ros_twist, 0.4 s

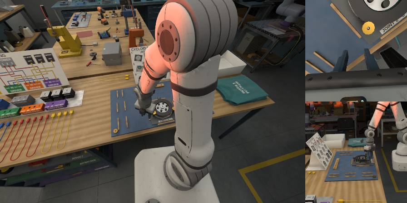R 369 141 95, 1 0 -100, -49 -87 0, 38. Base. Head -6 52. Camera -2 141 708, 61 -7 -79, -11 -99 0

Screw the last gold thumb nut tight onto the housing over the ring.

twist: {linear: {x: -0.040, y: 0.159, z: 0.001}, angular: {x: 0.01, y: 0.00, z: 1.79}}
gripper: {position: 0.038}
cmd_vel: {linear: {x: 0.000, y: 0.000}, angular: {z: 0.000}}
head: {pan: 0.00, tilt: 0.00}
